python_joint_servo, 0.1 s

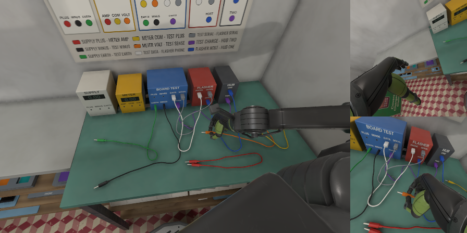R joints 104 97 -136 138 -150 53 -73, 335 -330 54, 10 36 -93, 80 -58 -13, 0, tips 16 34 107, 19 54 108, 6 44 65, -10 42 57, -22 41 52. L joints 110 96 -85 142 81 -81 46, 330 326 259, 0 0 -100, -100 0 0, 96, tips 15 12 123, 21 -106 124, 4 -106 125, -13 -107 122, -28 -104 102. Torso joints 460. Base. Head -29 50. Camera 86 -38 576, 57 -32 -76, -49 -87 0
right.servo_j([1.817, 1.685, -2.366, 2.407, -2.615, 0.933, -1.274])
right.gripper.move(0.000)
right.move_thumb(0.016, 0.034, 0.107)
right.move_index(0.019, 0.054, 0.108)
right.move_middle(0.006, 0.044, 0.065)
right.move_ring(-0.010, 0.042, 0.057)
right.move_little(-0.022, 0.041, 0.052)
left.servo_j([1.915, 1.677, -1.489, 2.471, 1.421, -1.410, 0.808])
left.gripper.move(0.096)
left.move_thumb(0.015, 0.012, 0.123)
left.move_index(0.021, -0.106, 0.124)
left.move_middle(0.004, -0.106, 0.125)
left.move_ring(-0.013, -0.107, 0.122)
left.move_little(-0.028, -0.104, 0.102)
torso.move(0.460)
base.move(0.000, 0.000, 0.000)
head.move(-0.510, 0.864)

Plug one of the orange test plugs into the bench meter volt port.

right.servo_j([1.785, 1.408, -2.245, 2.424, -2.422, 1.207, -0.943])
right.move_thumb(0.016, 0.047, 0.101)
right.move_index(0.021, 0.042, 0.100)
right.move_middle(0.006, 0.045, 0.063)
right.move_ring(-0.010, 0.043, 0.057)
right.move_little(-0.021, 0.042, 0.052)
left.servo_j([1.799, 1.675, -1.366, 2.466, 1.436, -1.405, 0.808])
torso.move(0.457)
